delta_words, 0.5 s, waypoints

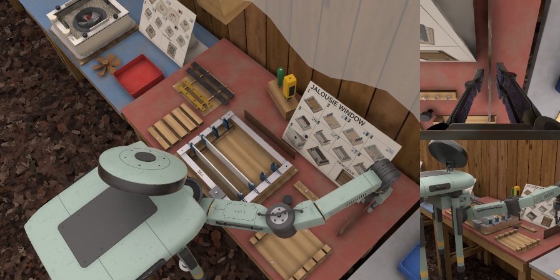R 415 1437 574, 0 100 0, 64 0 -77, 24. Base. Camera 1520, -11 85 52, 99 12 0

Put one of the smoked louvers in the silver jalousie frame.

R down 30 away 1 B500500500
